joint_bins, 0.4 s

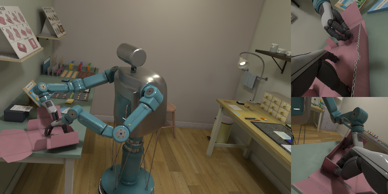R joints 77 13 -44 48 86 -98 -62, 565 -107 851, -26 -1 -97, -7 100 1, 0, tips 16 39 123, 21 51 125, 4 52 126. L joints 57 12 -43 87 39 -73 0, 589 24 814, 3 -1 -100, -71 70 -3, 96, tips 15 14 122, 21 -105 124, 4 -109 125. Torso joints 221. Base. Camera 912 1225 1570, -57 -74 -34, -81 56 16

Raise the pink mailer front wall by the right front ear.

122 136 131 151 129 128 144 0 127 114 134 129 138 132 128 133 131 128 128 128 129 128 128 128 240 128 128 128 128 128 128 128 130 127 128 128 128 128
